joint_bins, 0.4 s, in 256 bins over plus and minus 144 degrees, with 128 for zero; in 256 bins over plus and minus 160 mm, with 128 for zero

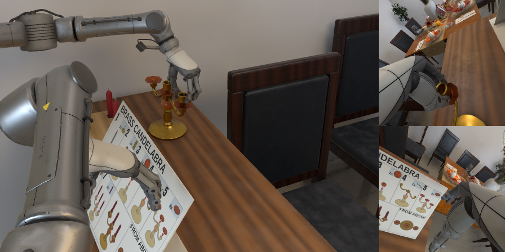R joints 67 57 -47 129 -122 98 -104, 512 -137 289, 1 0 -100, 100 0 1, 104, tips 9 -10 133, 25 112 135, 7 113 135, -11 113 131. L joints 56 56 -41 64 95 -66 -40, 769 418 179, 1 0 -100, -65 76 0, 25, tips 15 -29 134, 25 -70 136, 7 -70 134, -11 -46 61. Torso joints 769. Base. Camera 481 -720 806, 22 82 -53, 97 -25 2

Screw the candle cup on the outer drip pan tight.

128 128 128 128 128 128 128 255 128 128 128 128 128 128 128 128 128 128 128 128 124 131 126 140 115 136 156 71 128 132 128 128 124 129 128 124 129 128 128 128 127 128 128 128
